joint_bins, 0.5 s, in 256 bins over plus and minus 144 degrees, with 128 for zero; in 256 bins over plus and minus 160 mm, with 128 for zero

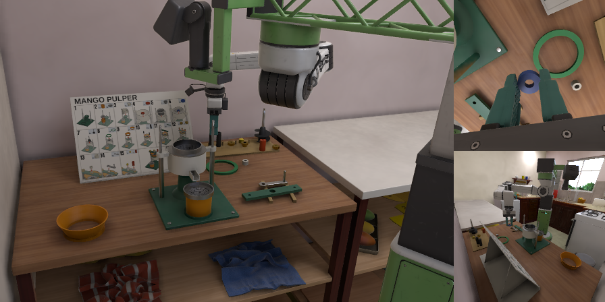R joints 81 91 -98 110 -92 82 -10, 698 -184 180, 0 0 -100, 62 -78 0, 26. Torso joints 407. Base. Camera -175 910 703, 55 -74 -40, -79 -61 4

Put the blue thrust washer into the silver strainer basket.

119 131 131 138 131 130 146 3 128 128 128 128
